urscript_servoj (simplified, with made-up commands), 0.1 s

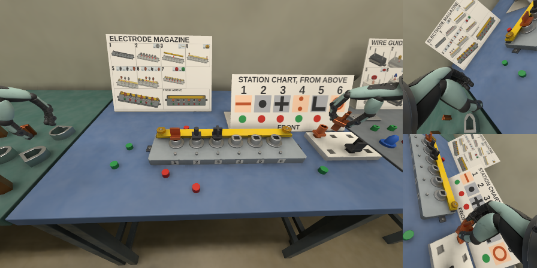R joints 95 104 -56 95 134 -75 5, 588 -398 129, 7 -3 -100, 85 53 5, 23, tips 13 22 104, 17 57 105, 3 57 105. L joints 112 105 -68 110 120 -80 47, 563 341 137, 0 0 -100, -98 21 0, 35, tips 13 -15 105, 17 -63 106, 4 -63 105. Torso joints 73. Base. Head -3 18. Camera 293 -5 342, 76 -5 -65, -5 -100 2
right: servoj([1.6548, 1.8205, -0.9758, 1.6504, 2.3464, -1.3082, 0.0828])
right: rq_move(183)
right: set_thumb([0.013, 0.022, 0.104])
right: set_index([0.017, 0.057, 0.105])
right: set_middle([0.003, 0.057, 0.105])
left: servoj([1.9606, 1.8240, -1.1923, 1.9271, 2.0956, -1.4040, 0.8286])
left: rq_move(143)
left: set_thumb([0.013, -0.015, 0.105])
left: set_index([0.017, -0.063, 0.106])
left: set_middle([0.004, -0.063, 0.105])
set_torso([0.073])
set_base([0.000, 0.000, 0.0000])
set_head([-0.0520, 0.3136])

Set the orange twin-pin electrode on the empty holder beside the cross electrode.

right: servoj([1.6817, 1.7173, -0.9579, 1.6861, 2.4064, -1.3080, -0.0502])
right: rq_move(230)
right: set_thumb([0.014, 0.039, 0.099])
right: set_index([0.017, 0.046, 0.102])
right: set_middle([0.004, 0.051, 0.104])
left: servoj([1.9612, 1.8254, -1.1917, 1.9275, 2.0969, -1.4040, 0.8278])
left: set_thumb([0.012, -0.015, 0.105])
left: set_middle([0.004, -0.064, 0.105])
set_base([0.000, 0.000, -0.0003])
